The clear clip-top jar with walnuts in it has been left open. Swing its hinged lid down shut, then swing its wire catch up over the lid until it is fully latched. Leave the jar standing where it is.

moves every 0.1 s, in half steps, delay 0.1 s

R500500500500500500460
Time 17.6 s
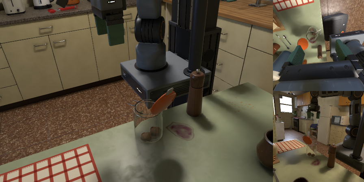C532 R480543392500600499459500591094e507488472

R510504495501490498460
R525510484504472498460
R539516473506454500460
R552522466508438499460
R558524461510430498500
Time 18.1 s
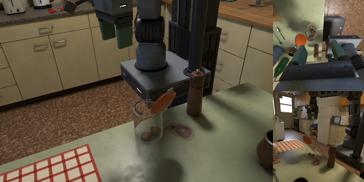C532 R486546388500600502438498579069e507489469

R560526459510428498500
R560526459508430497500
R558528461508430497500
R558530461508430497500
R557532462510428498500
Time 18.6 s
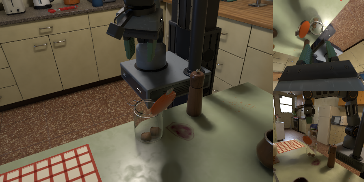C532 R501553377497599511403495525042e509492457

R556532461510428498500
R554534460508428497500
R556536461508430497500
R553538464508430497500
R545534467507438498500
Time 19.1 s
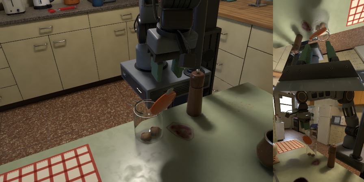C532 R516562367490598516408497461042e514498444

R534528474507452498500
R520518486504470498500
R508508494
hold
hold
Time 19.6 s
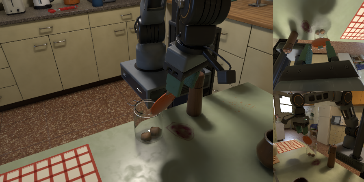C532 R522567362487598516424500435042e518503437

R499504502
R495532503500502500500
R490560502500504500500
R490574505
R489562509
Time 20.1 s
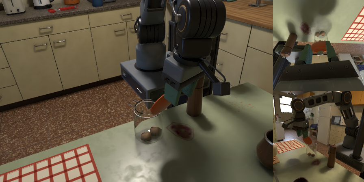C532 R521575362487598517423500436042e518504436

R484530518496500499500
R478496526491500495500
R470478537488500489500
R466480545485500487500
R462488546483500485500
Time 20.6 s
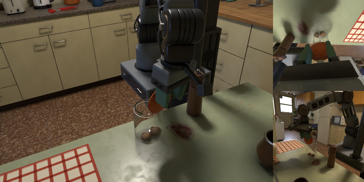C532 R516579369492599510423500436042e515500441

R461498548483500485500
R462510546483500485500
R463522545483500485500
R468534539485500487500
R472540534488500489500
